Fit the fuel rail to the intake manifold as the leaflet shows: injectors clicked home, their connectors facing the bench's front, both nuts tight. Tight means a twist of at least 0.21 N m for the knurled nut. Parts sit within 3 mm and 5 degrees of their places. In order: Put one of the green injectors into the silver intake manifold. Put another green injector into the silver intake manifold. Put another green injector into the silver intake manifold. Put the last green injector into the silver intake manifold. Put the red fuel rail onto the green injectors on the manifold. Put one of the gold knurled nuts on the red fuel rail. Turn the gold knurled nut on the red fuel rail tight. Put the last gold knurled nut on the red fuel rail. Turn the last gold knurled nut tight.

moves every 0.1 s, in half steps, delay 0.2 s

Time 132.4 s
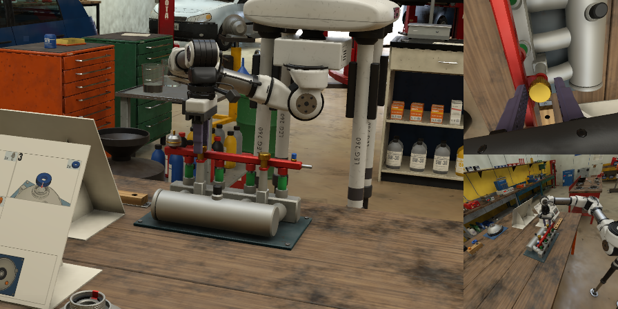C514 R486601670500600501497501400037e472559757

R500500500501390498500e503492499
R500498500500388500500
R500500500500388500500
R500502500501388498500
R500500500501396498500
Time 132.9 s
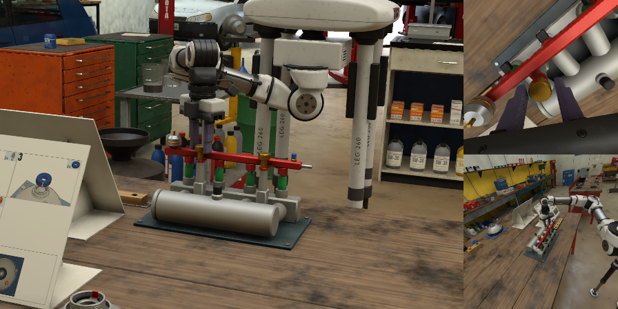C514 R486601670499600501584501446037e471561756

R500500500501436498500
R500500500500476500500
hold
R500500500500500500463
hold
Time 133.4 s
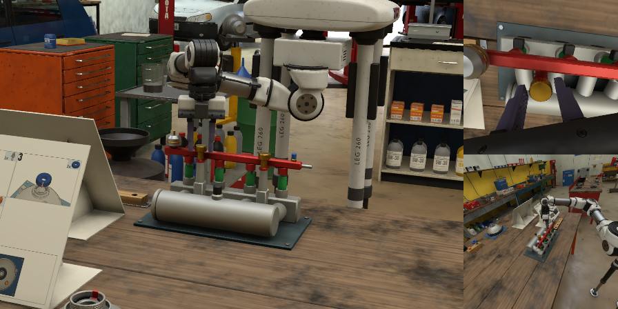C514 R487601670500600501600500504037e470564755

hold
hold
hold
hold
hold
hold
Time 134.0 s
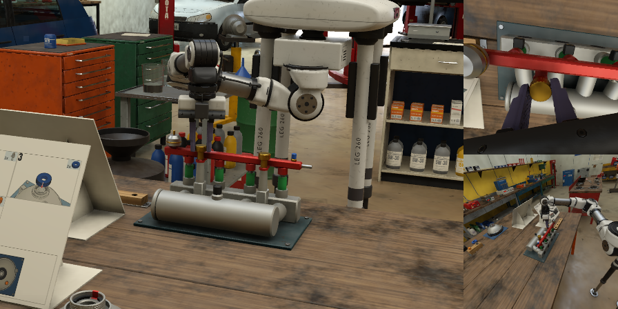C514 R487601670500600501600500504027e470564755

R500500500500546500500e510452515
R500500500499592502500
R500500500499612502500
R500500500501612503500
R500500500501612503500e506480506
R502500501501612503500
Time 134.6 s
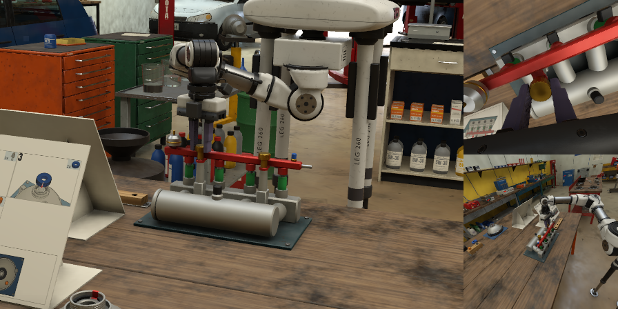C514 R486601670500600501576500435027e473555758

R503500499501612503500
R503500499502610501500
R503500499502610501500e507482499
R503500499502612501500e498508496
R501500498502612501500
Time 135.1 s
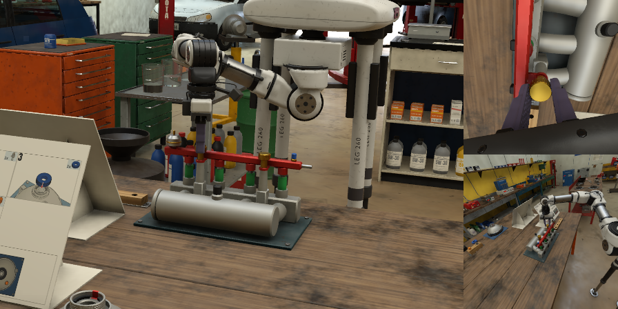C514 R486601670500600501483501401027e475549759

R502500497502610501500e503492495
R502500497502610501500e498504495
R502500497502612501500
R502500497499612502500e499506497
R502500497499612502500
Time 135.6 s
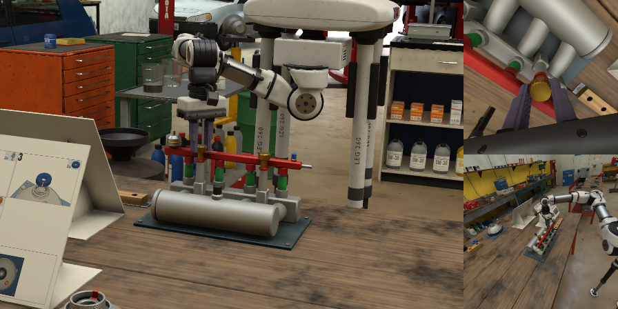C514 R486601670500600501406501465027e475549759

R500500496499610502500e499504497
R500500496501610503500e498506496
R500500496501612503500e499500497
R500500496501612503500e499502497
R499500497500612504500
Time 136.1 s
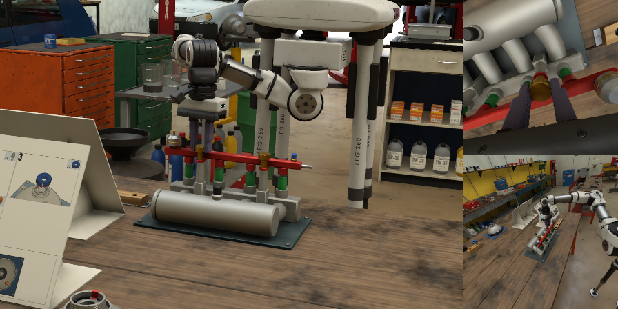C514 R487601670501600501422500562027e474550759

R499500497500612504500e502496497
R499500497501610503500e500502496
R499500497502610501500e502496497
R499500497502612501500e500500496
R498500499502612501500e502496497
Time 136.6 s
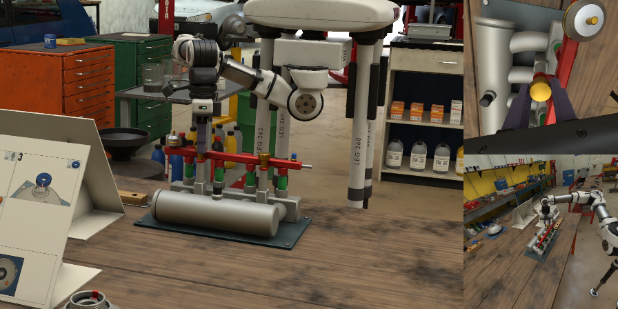C514 R487601670501600500514499599027e475549759

R498500499503612502500
R498500499503604502510
R500500500502566501509
hold
hold
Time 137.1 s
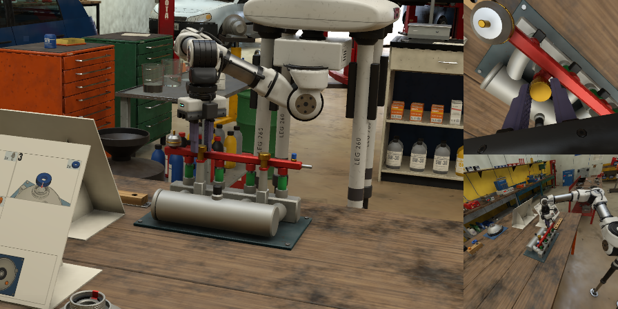C514 R486601670500600501586499551027e477545759

hold
hold
hold
hold
R500500500500494500500
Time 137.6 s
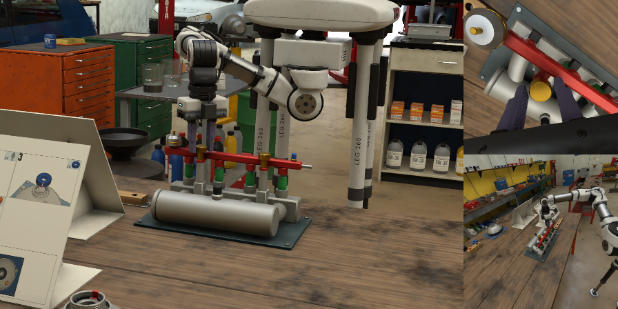C514 R487601670500600501587499550036e477545759

R500500500500458500500e490520497
R500500500500420500500
R498502499500402500500
R500500500500398500500
R500500500501398498500
